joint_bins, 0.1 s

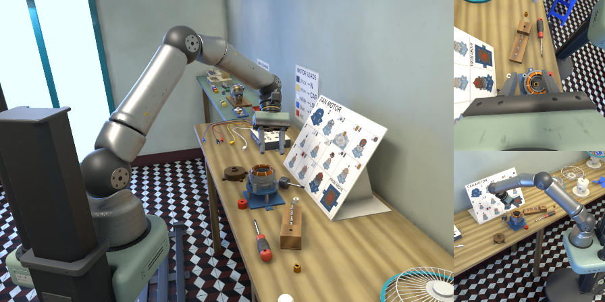R joints 20 43 -12 81 -18 87 -52, 435 -316 171, -63 -14 -76, -39 91 16, 51. Torso joints 507. Base. Camera -613 -518 610, 88 29 -38, 29 -95 -7

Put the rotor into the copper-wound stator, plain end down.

131 132 127 121 136 134 134 110 128 128 128 128
